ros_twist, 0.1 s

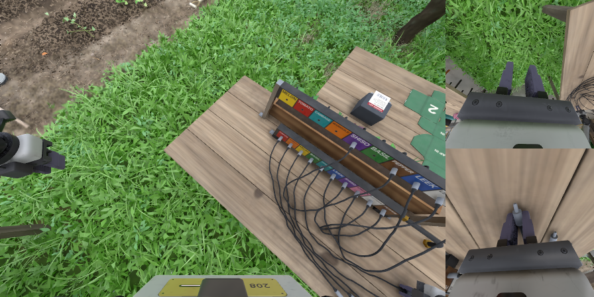R -62 -671 13, 0 0 -100, -89 45 0, 12. L 330 450 333, 0 0 -100, 34 -94 0, 25. Base. Head 0 69. Camera 216 0 740, 36 0 -93, 0 -100 0

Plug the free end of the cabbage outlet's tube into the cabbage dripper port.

right_twist: {linear: {x: 0.000, y: 0.000, z: 0.060}, angular: {x: 0.00, y: 0.00, z: 0.00}}
right_gripper: {position: 0.000}
left_twist: {linear: {x: 0.000, y: 0.000, z: 0.000}, angular: {x: 0.00, y: 0.00, z: 0.00}}
left_gripper: {position: 0.025}
cmd_vel: {linear: {x: 0.000, y: 0.000}, angular: {z: 0.00}}
head: {pan: 0.00, tilt: 0.00}
